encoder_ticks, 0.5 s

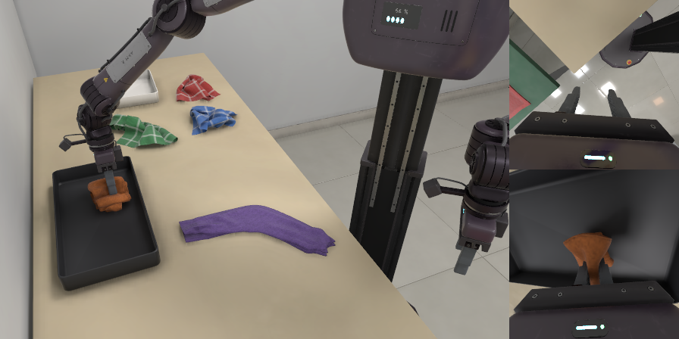R joints 19 66 -80 29 -26 44 -64, 236 -690 49, 17 17 -97, -69 -68 -24, 15. L joints -26 21 -29 128 41 -96 84, 269 168 181, 0 1 -100, -100 0 0, 52. Torso joints 939. Base. Camera 942 28 803, -74 -31 -60, -39 92 0
2259,2804,1143,2375,1754,2544,1324,15,1748,2292,1722,3503,2516,953,3003,52,939,0,0,2048

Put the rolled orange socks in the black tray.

2360,2865,1114,2577,1610,2236,1341,12,1748,2293,1722,3503,2516,952,3004,52,939,0,0,2048
